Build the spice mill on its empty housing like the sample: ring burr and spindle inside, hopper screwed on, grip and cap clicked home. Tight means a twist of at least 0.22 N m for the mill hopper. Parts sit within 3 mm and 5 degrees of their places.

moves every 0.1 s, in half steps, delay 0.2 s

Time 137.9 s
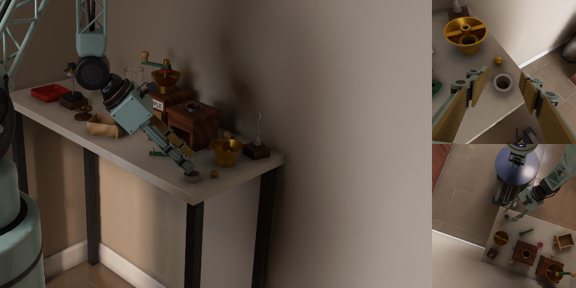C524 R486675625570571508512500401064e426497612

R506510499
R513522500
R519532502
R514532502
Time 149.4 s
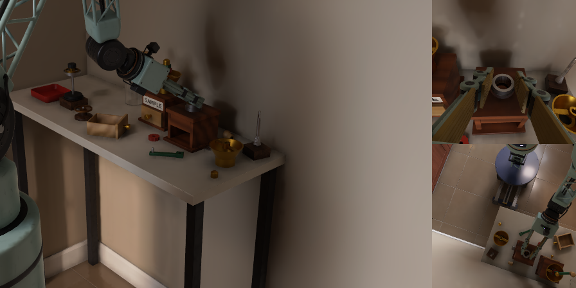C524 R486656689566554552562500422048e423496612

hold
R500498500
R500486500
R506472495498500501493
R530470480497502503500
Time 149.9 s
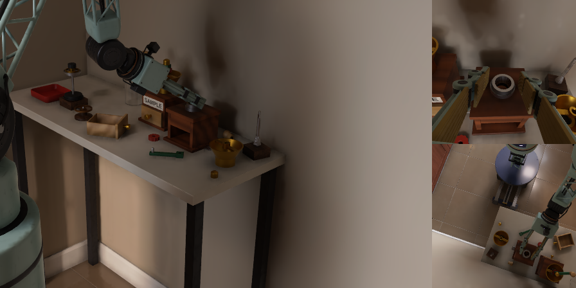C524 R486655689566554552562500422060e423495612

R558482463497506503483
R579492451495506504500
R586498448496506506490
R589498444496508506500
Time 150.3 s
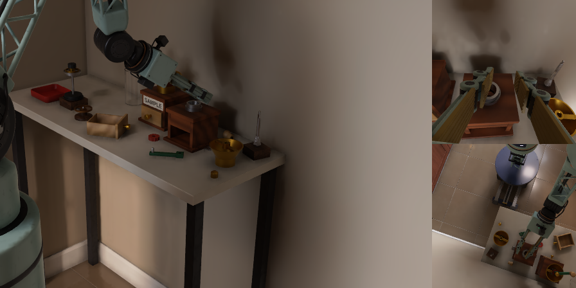C524 R496650682566557549560500420042e430490605

R587500445495508504496
R585500446495508504500
R586502448495508504500
R577510462497506503500
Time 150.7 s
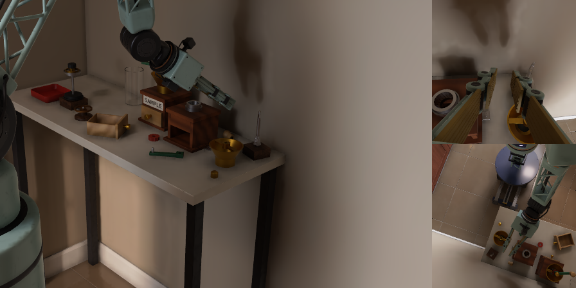C524 R514650671566561544556500417030e443487597

R564516482499506503500
R548520498
R529520506
hold
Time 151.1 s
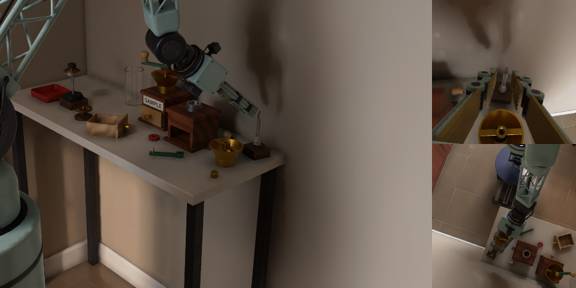C524 R528652665565563542553501415030e452488594

R502504504
hold
hold
R507510506
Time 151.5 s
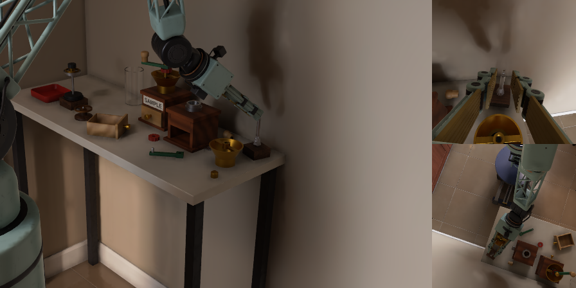C524 R530654666566563541553500415030e455490595

R516518510
R523524516
R524522518
R520520515
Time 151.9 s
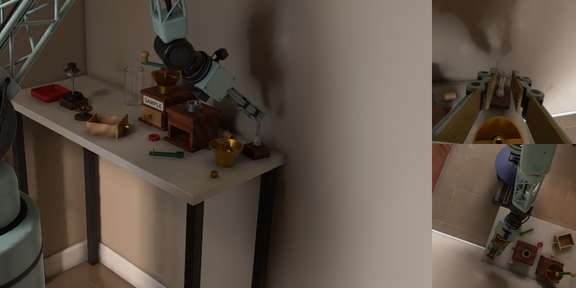C524 R532657668566563541553500415030e456492597

R518518510
R511508506
hold
hold
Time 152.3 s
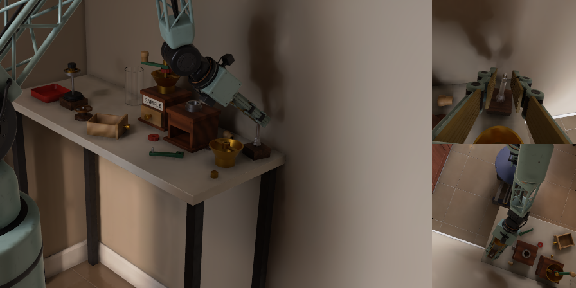C524 R536661671566563541553500415030e459497599

R499500498500500500470
hold
hold
hold
hold
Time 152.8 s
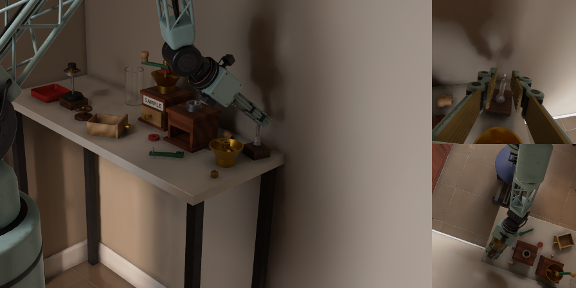C524 R537661671566563541553500415018e460498599

hold
hold
hold
R500482500
R498464501
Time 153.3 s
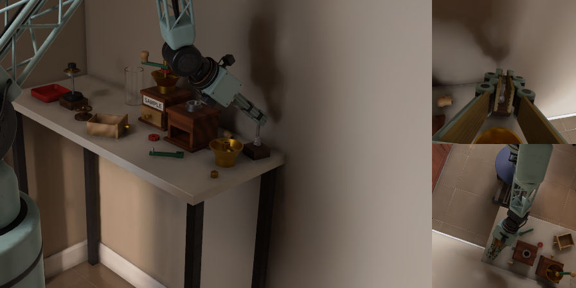C524 R537661671566563541553500415008e460498599

R494450501
R487444506498498501500
R466442513500496500500
R446440520500492500500
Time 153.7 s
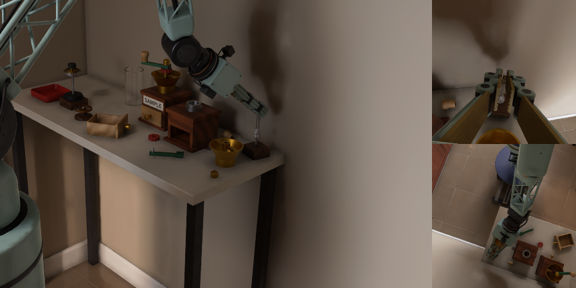C524 R535652671566563541553500415008e456491595

R429442528499490498500
R423444533499490498500
R417444536502490499500
R416444534503488501500
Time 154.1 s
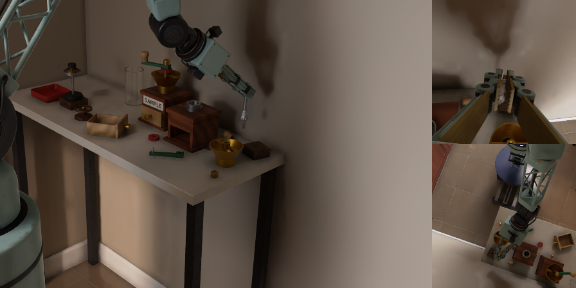C524 R522640676563563545559499419008e445481590

R416446532503486501500
R416448534502486499500
R415462535500488500500
R415478535498488501500
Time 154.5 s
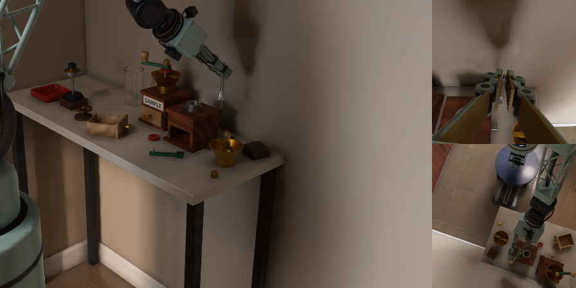C524 R506630682560562550564500423008e436475587

R430494530499488503500
R450502521
R475508512501494502500
R487512506
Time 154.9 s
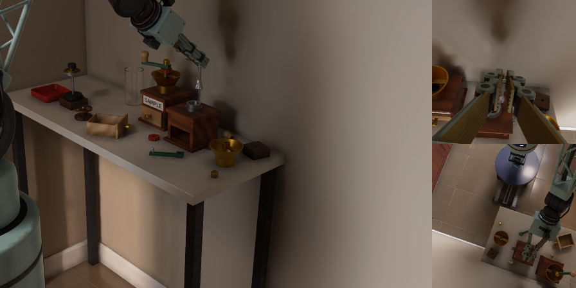C524 R490626689556563554570499428008e426471586

R498512501
R500510500
hold
hold
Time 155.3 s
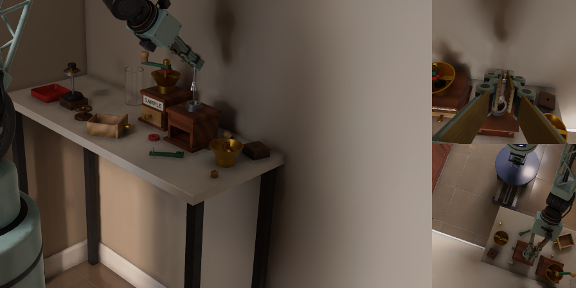C524 R488628690555563555571500430008e425472587

hold
hold
R500516500
R501534502
R501550502
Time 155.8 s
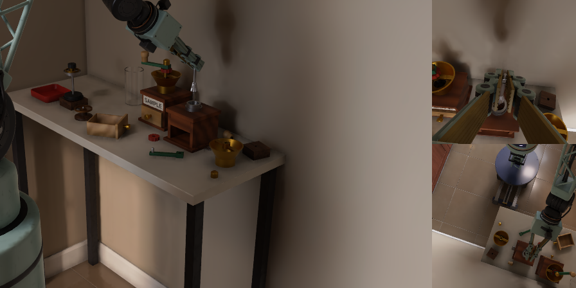C524 R488629690555563555571500430008e425473588

R498552501
R497544499
R500536500
R500530500
